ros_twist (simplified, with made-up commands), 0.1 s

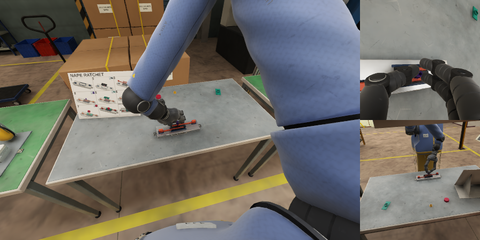R 646 -116 85, 47 -41 -78, -12 -91 40, 1, tips 0 -13 176, 15 8 177, -15 12 178. Base. Camera 135 -20 620, 68 -15 -72, -22 -98 0

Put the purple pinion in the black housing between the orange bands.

twist: {linear: {x: -0.002, y: 0.002, z: -0.023}, angular: {x: 0.00, y: 0.00, z: 0.00}}
gripper: {position: 0.000}
thumb: {thumb_x: 0.000, thumb_y: 0.000, thumb_z: 0.000}
index: {index_x: 0.000, index_y: 0.000, index_z: 0.000}
middle: {middle_x: 0.000, middle_y: 0.000, middle_z: 0.000}
cmd_vel: {linear: {x: 0.000, y: 0.000}, angular: {z: 0.00}}
